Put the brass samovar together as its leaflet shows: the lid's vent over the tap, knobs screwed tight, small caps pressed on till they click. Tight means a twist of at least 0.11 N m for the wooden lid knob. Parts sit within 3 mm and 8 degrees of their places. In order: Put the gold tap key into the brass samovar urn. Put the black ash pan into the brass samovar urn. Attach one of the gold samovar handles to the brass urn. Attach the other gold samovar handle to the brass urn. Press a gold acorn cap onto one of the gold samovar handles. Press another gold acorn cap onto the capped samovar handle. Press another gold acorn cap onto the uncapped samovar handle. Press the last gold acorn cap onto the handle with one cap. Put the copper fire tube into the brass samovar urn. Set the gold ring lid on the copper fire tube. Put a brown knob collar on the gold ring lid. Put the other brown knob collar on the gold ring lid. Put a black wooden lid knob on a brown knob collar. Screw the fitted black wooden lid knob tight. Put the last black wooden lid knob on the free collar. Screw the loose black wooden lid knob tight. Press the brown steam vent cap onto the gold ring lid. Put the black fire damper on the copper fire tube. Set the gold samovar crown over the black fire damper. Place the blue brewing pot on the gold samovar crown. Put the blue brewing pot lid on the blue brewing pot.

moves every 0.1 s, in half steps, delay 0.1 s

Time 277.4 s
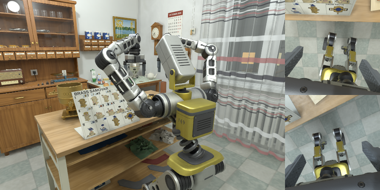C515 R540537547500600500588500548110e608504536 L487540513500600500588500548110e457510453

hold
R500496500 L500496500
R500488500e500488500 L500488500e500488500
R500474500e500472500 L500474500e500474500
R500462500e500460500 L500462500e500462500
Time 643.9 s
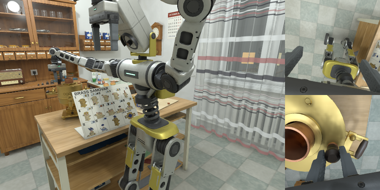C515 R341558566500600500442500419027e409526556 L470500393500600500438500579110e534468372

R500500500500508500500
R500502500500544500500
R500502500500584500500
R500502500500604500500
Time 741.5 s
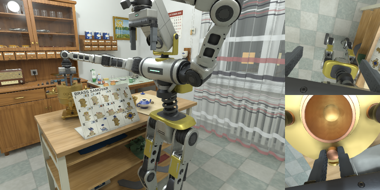C515 R363563556500600500586500551021e433520573 L499500417500600500439500579110e564468396

hold
R501498498500500500513
hold
hold
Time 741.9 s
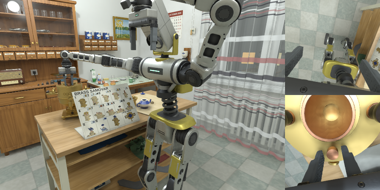C515 R363562556500600500586500551034e433520573 L499500417500600500439500579110e564468396

hold
R499498502e498494499
R499484502e497488497
R498466506e497484492
R501446513
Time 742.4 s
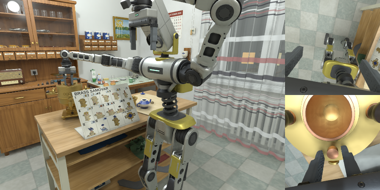C515 R363561556500600500586500551034e433519572 L499499417500600500439500579110e564467396

R503434523500502500500
R508438547500510500500
R512452573500520500494
R514472583501522498500
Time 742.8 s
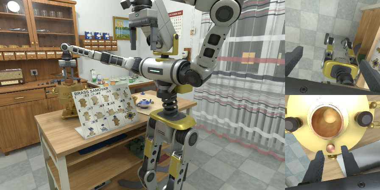C515 R364549562499600500587501549034e432515571 L500500417500600500439500579110e564468396

R513488575501520498500
R510496557500514500500
R507496540500510500500
R504498521
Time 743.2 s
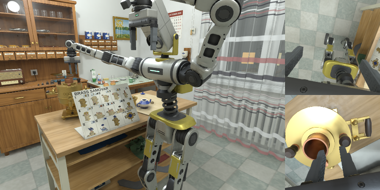C515 R367545577500600499593500536028e434515574 L499500417500600500439500579110e564468396

hold
hold
hold
hold
B497500500
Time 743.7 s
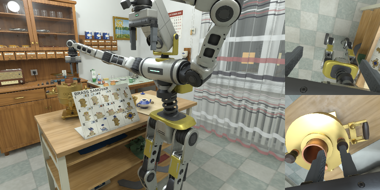C515 R367544580500600500594500534028e435515574 L500500417500600500439500579110e564468396

B487500499
B473500498
B459500497
B448500497
